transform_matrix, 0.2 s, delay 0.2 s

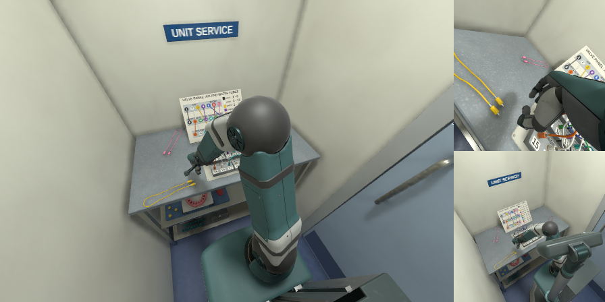R 506 151 105, 0 2 -100, 97 26 1, 12, tips 17 28 107, 17 66 108, 6 44 74. Base. Head -19 47. Camera 16 147 740, 65 -22 -73, -32 -95 0
matrix: -0.260 0.966 0.001 0.506 0.965 0.260 0.023 0.151 0.022 0.007 -1.000 0.105; gripper: 0.012; thumb: 0.017 0.028 0.107; index: 0.017 0.066 0.108; middle: 0.006 0.044 0.074
base: 0.000 0.000 0.000
head: -0.327 0.820

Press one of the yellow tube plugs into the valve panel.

matrix: -0.312 0.950 -0.003 0.493 0.950 0.312 0.002 0.159 0.003 -0.002 -1.000 0.070; index: 0.017 0.066 0.107
